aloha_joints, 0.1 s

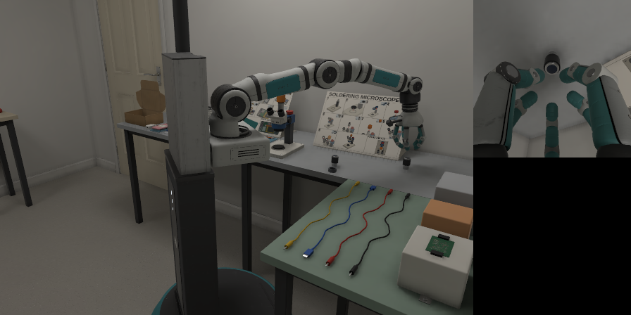R joints 0 70 35 -1 67 -34, 844 -2 870, 14 -2 -99, 81 57 10, 43, tips 0 -29 147, 28 -9 146, 17 24 147, -17 24 146, -28 -9 147. Torso joints 637. Base. Camera -276 -1143 1336, 28 90 -34, 95 -30 -2
[-0.004, 1.227, 0.603, -0.026, 1.168, -0.596, 0.27, 0.000, -0.029, 0.147, 0.028, -0.009, 0.146, 0.017, 0.024, 0.147, -0.017, 0.024, 0.146, -0.028, -0.009, 0.147, 0.637, 0.000, 0.000, 0.000]

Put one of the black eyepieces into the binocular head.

[-0.004, 1.248, 0.618, -0.026, 1.132, -0.596, 0.27, 0.000, -0.029, 0.147, 0.028, -0.009, 0.147, 0.018, 0.024, 0.147, -0.018, 0.024, 0.146, -0.029, -0.009, 0.147, 0.637, 0.000, 0.000, 0.000]
